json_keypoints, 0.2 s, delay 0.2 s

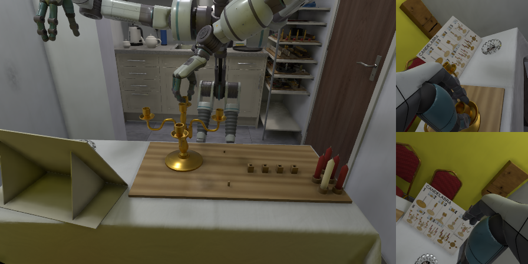R 604 -509 484, 0 0 -100, 100 0 0, 119, tips 21 -14 152, 30 130 154, 6 130 155. L 484 -103 236, 4 3 -100, -76 65 -2, 17, tips 22 -40 152, 34 -77 154, 8 -78 154. Base. Camera 1419 96 565, -88 -14 -46, -16 99 1
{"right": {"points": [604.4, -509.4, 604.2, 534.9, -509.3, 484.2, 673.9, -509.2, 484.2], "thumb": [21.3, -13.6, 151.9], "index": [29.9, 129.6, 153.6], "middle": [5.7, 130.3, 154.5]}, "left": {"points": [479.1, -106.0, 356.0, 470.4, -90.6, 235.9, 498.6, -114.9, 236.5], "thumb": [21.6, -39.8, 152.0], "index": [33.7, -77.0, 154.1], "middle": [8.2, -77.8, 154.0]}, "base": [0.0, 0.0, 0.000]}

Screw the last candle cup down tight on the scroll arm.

{"right": {"points": [604.8, -509.2, 604.2, 535.1, -509.3, 484.3, 674.1, -509.2, 484.1], "index": [30.0, 129.5, 153.6], "middle": [5.7, 130.2, 154.5]}, "left": {"points": [480.8, -102.4, 356.0, 483.0, -90.5, 236.1, 487.5, -112.5, 236.1], "thumb": [23.7, -63.2, 143.7], "index": [31.8, -65.1, 149.8], "middle": [7.9, -64.9, 148.8]}, "base": [0.1, -0.1, 0.000]}
